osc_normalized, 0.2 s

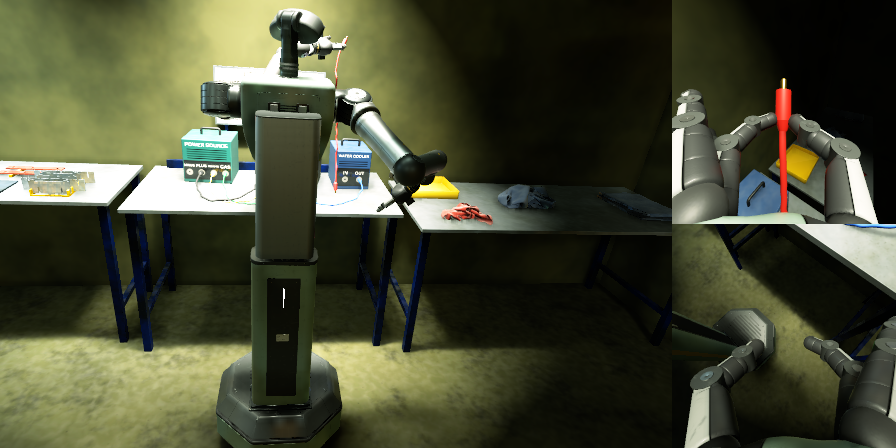R 139 -407 1016, 45 49 -75, 74 -67 1, 43, tips 0 -31 144, 23 101 131, 0 30 146, -23 100 131. L 683 -254 1599, 57 -82 8, -82 -57 -7, 10, tips 0 13 144, 23 -88 140, 0 -14 146, -23 -86 142. Base. Camera -1479 21 1669, 90 -13 -41, -11 -99 7

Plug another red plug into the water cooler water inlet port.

[0.008, 0.005, 0.001, 0.000, 0.000, 0.000, 0.32, 0.000, 0.000, 0.000, 0.000, 0.000, 0.000, 0.000, 0.000, 0.000, 0.000, 0.000, 0.000, 0.013, 0.008, -0.004, 0.000, 0.000, 0.000, 1.00, 0.000, 0.000, 0.000, 0.000, 0.000, 0.000, 0.000, 0.000, 0.000, 0.000, 0.000, 0.000, 0.002, 0.001, 0.000]
